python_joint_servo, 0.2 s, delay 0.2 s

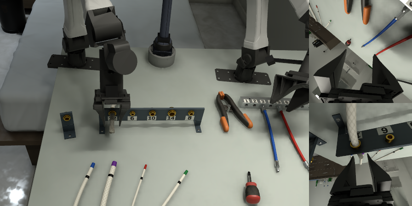R joints 31 4 115 30 102 19, 390 -130 71, 54 7 -84, -14 99 -1, 36. L joints -31 -22 132 42 54 -1, 308 336 112, 62 -30 -72, -18 84 -51, 75. Camera 934 -47 692, -71 3 -70, -4 100 8
right.servo_j([0.536, 0.069, 2.013, 0.520, 1.787, 0.329])
right.gripper.move(0.036)
left.servo_j([-0.548, -0.382, 2.306, 0.740, 0.947, -0.016])
left.gripper.move(0.075)

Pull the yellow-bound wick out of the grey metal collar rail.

right.servo_j([0.530, 0.102, 2.035, 0.451, 1.787, 0.329])
